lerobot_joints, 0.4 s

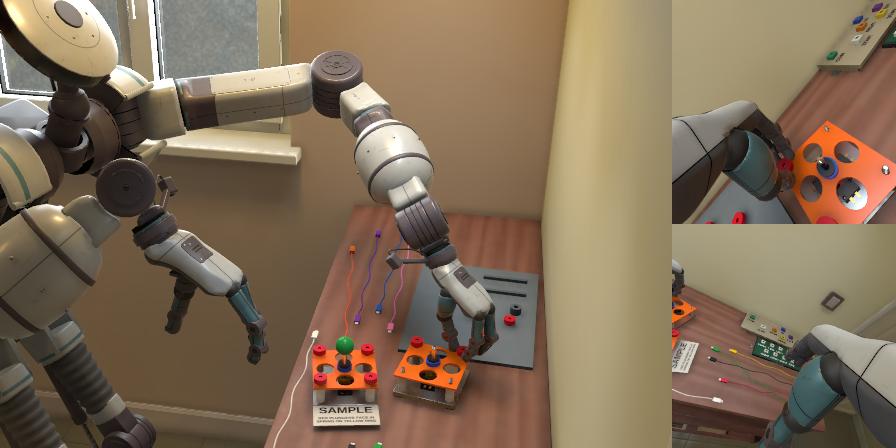R joints 83 65 -30 126 -113 98 -135, 618 -331 319, 0 0 -100, 100 0 0, 119, tips 21 -14 152, 30 130 154, 6 130 155. L joints 124 38 -116 89 67 -43 54, 872 145 72, 1 1 -100, -97 23 0, 14, tips 22 -40 153, 35 -74 155, 9 -74 154. Torso joints 465. Base. Camera 1216 -1279 1059, -35 82 -45, 92 40 1
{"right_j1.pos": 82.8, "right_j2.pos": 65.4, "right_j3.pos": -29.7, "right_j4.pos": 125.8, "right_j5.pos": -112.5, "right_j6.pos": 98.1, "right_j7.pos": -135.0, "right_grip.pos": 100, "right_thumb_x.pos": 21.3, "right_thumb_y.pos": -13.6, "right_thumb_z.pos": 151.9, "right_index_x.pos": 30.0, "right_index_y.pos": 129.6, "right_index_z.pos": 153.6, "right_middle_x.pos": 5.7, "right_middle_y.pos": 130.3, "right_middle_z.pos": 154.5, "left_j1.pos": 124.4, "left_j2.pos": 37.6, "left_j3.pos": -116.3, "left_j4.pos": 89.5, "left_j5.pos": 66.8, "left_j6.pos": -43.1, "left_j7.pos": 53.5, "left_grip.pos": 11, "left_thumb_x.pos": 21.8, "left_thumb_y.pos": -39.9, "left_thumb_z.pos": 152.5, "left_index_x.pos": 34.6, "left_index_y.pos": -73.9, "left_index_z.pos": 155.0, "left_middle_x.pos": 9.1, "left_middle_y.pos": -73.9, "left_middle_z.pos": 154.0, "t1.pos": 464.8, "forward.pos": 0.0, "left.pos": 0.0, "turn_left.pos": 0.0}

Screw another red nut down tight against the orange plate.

{"right_j1.pos": 82.9, "right_j2.pos": 65.3, "right_j3.pos": -29.7, "right_j4.pos": 125.9, "right_j5.pos": -112.5, "right_j6.pos": 98.2, "right_j7.pos": -135.0, "right_grip.pos": 100, "right_thumb_x.pos": 21.2, "right_thumb_y.pos": -13.5, "right_thumb_z.pos": 151.9, "right_index_x.pos": 30.0, "right_index_y.pos": 129.5, "right_index_z.pos": 153.6, "right_middle_x.pos": 5.7, "right_middle_y.pos": 130.2, "right_middle_z.pos": 154.5, "left_j1.pos": 120.7, "left_j2.pos": 39.7, "left_j3.pos": -111.2, "left_j4.pos": 83.2, "left_j5.pos": 93.7, "left_j6.pos": -35.8, "left_j7.pos": 4.8, "left_grip.pos": 0, "left_thumb_x.pos": 22.7, "left_thumb_y.pos": -50.8, "left_thumb_z.pos": 149.6, "left_index_x.pos": 32.5, "left_index_y.pos": -64.9, "left_index_z.pos": 151.7, "left_middle_x.pos": 9.1, "left_middle_y.pos": -70.5, "left_middle_z.pos": 152.6, "t1.pos": 464.7, "forward.pos": 0.0, "left.pos": 0.0, "turn_left.pos": 0.0}
